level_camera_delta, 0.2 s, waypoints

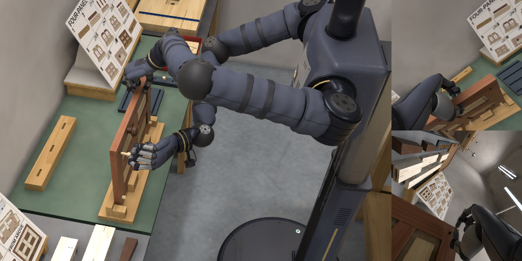R -131 1041 935, -99 -1 12, -11 -10 -99, 2, tips 18 34 106, 19 57 108, 6 45 63, -10 43 56, -22 42 51. L -121 1023 1191, 0 100 0, 98 0 -18, 14, tips 15 -30 125, 24 -58 126, 6 -59 125, -10 -43 56, -22 -42 51. Camera 2125, 4 71 71, 100 -5 0

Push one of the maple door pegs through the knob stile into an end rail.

R496501501500500501499t501505498i500495498m500500500r500500500l501499500 L500500500500500500486t501483494i498511496m499506497r500500500l501501501
